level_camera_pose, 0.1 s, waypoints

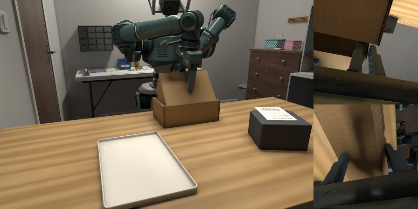R 101 152 763, -5 98 19, -28 -20 94, 71. L 174 189 826, 29 19 -94, 96 1 29, 12. Base. Camera 288, -1 29 96, 100 2 0
R525538441495598519472480594071 L544547456529519406596501529012 B500500500

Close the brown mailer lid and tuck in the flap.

R525540441495599516472483595066 L541546463528520406596501529012
